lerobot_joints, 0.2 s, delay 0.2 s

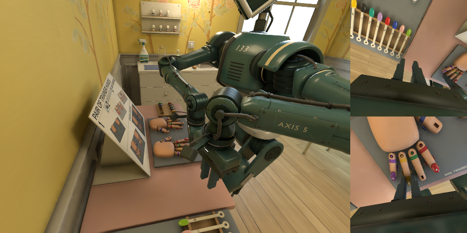R joints 77 -8 -102 94 77 -82 118, 290 123 36, 0 -1 -100, -23 -97 1, 12. L joints 69 86 -72 125 88 -89 51, 335 365 144, 0 -1 -100, 22 -97 1, 21. Torso joints 392. Base. Camera 495 621 488, -21 -84 -50, -97 22 4
{"right_j1.pos": 77.1, "right_j2.pos": -8.1, "right_j3.pos": -101.8, "right_j4.pos": 94.0, "right_j5.pos": 76.5, "right_j6.pos": -81.7, "right_j7.pos": 117.7, "right_grip.pos": 11, "left_j1.pos": 69.5, "left_j2.pos": 86.5, "left_j3.pos": -71.9, "left_j4.pos": 125.1, "left_j5.pos": 87.9, "left_j6.pos": -88.5, "left_j7.pos": 51.2, "left_grip.pos": 19, "t1.pos": 391.5, "forward.pos": 0.0, "left.pos": 0.0, "turn_left.pos": 0.0}

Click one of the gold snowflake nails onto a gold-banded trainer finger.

{"right_j1.pos": 77.0, "right_j2.pos": -8.1, "right_j3.pos": -102.0, "right_j4.pos": 94.0, "right_j5.pos": 76.3, "right_j6.pos": -81.6, "right_j7.pos": 117.7, "right_grip.pos": 25, "left_j1.pos": 69.5, "left_j2.pos": 86.5, "left_j3.pos": -71.9, "left_j4.pos": 125.1, "left_j5.pos": 87.9, "left_j6.pos": -88.5, "left_j7.pos": 51.3, "left_grip.pos": 19, "t1.pos": 391.3, "forward.pos": 0.0, "left.pos": 0.0, "turn_left.pos": 0.0}
